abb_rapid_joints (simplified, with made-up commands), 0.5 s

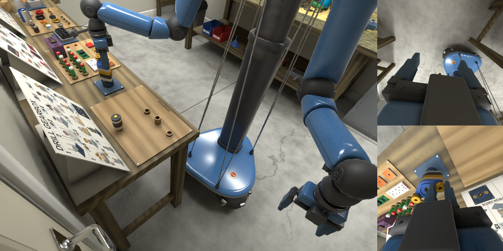R joints 44 13 96 0 -109 167, 391 -513 954, 0 0 -100, 52 86 0, 22. L joints 25 14 90 0 -104 -25, 477 403 924, 0 0 -100, 0 -100 0, 94. Torso joints 788. Base. Camera 832 242 1484, -56 -36 -75, -61 79 7
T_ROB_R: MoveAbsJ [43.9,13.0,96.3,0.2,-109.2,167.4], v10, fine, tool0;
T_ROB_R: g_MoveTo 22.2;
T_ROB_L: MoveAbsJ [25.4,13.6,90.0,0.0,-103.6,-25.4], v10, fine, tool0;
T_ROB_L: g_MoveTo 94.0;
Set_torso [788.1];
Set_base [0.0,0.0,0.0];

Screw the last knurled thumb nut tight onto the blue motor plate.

T_ROB_R: MoveAbsJ [43.9,13.0,96.2,0.2,-109.2,166.3], v10, fine, tool0;
T_ROB_R: g_MoveTo 33.2;
